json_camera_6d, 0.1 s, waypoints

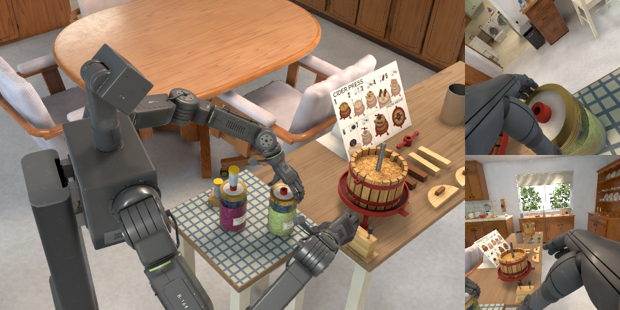R 245 165 1399, -9 -1 100, 91 -41 7, 81, tips 13 -10 103, 18 89 104, 3 90 105, -11 90 102, -24 88 86. L 170 128 1872, -2 77 64, -77 -42 48, 81, tips 11 21 98, 18 -101 97, 3 -98 100, -10 -98 98, -24 -92 83. Base. Camera 1441, 1 -78 -63
{"right": {"position": [0.245, 0.165, 1.399], "rotation": [-0.412, -0.910, -0.050, 0.907, -0.414, 0.074], "gripper": 0.081, "thumb": [0.013, -0.010, 0.103], "index": [0.018, 0.089, 0.104], "middle": [0.003, 0.090, 0.105], "ring": [-0.011, 0.090, 0.102], "little": [-0.024, 0.088, 0.086]}, "left": {"position": [0.170, 0.128, 1.872], "rotation": [-0.641, 0.481, -0.598, -0.767, -0.425, 0.481], "gripper": 0.081, "thumb": [0.011, 0.021, 0.098], "index": [0.018, -0.101, 0.097], "middle": [0.003, -0.098, 0.100], "ring": [-0.010, -0.098, 0.098], "little": [-0.024, -0.092, 0.083]}, "base": [0.000, 0.000, 0.000]}

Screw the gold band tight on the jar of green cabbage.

{"right": {"position": [0.245, 0.166, 1.398], "rotation": [-0.413, -0.910, -0.050, 0.907, -0.415, 0.073], "gripper": 0.081, "thumb": [0.013, -0.010, 0.103], "index": [0.018, 0.089, 0.104], "middle": [0.003, 0.090, 0.105], "ring": [-0.011, 0.090, 0.102], "little": [-0.024, 0.088, 0.086]}, "left": {"position": [0.169, 0.129, 1.871], "rotation": [-0.174, 0.621, -0.765, -0.985, -0.123, 0.124], "gripper": 0.081, "thumb": [0.013, 0.020, 0.098], "index": [0.017, -0.099, 0.098], "middle": [0.003, -0.099, 0.100], "ring": [-0.010, -0.099, 0.097], "little": [-0.024, -0.096, 0.080]}, "base": [0.000, 0.000, 0.000]}
